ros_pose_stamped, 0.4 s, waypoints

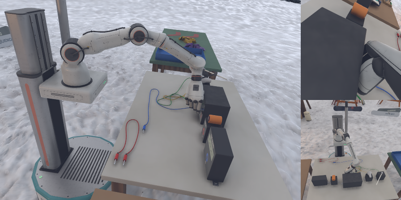R 801 107 36, 20 13 -97, -14 -98 -16, 0, tips 18 55 153, 26 81 156, 9 64 89, -14 61 80, -31 59 73. Base. Camera 567 -986 716, -6 86 -51, 99 12 8
pose: {position: {x: 0.8005, y: 0.1071, z: 0.0356}, orientation: {x: -0.990, y: 0.076, z: -0.093, w: 0.073}}
gripper: {position: 0.0000}
thumb: {thumb_x: 0.0184, thumb_y: 0.0545, thumb_z: 0.1528}
index: {index_x: 0.0257, index_y: 0.0812, index_z: 0.1561}
middle: {middle_x: 0.0089, middle_y: 0.0637, middle_z: 0.0894}
ring: {ring_x: -0.0144, ring_y: 0.0611, ring_z: 0.0799}
little: {little_x: -0.0310, little_y: 0.0591, little_z: 0.0726}
base: {forward: 0.0000, left: 0.0000, turn_left: 0.000}

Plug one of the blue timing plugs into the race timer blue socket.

pose: {position: {x: 0.8107, y: 0.1063, z: 0.0376}, orientation: {x: -0.990, y: 0.074, z: -0.093, w: 0.073}}
thumb: {thumb_x: 0.0287, thumb_y: 0.0822, thumb_z: 0.1371}
index: {index_x: 0.0314, index_y: 0.0538, index_z: 0.1378}
middle: {middle_x: 0.0089, middle_y: 0.0637, middle_z: 0.0897}
ring: {ring_x: -0.0146, ring_y: 0.0615, ring_z: 0.0793}
little: {little_x: -0.0304, little_y: 0.0589, little_z: 0.0731}
base: {forward: 0.0003, left: -0.0002, turn_left: 0.000}
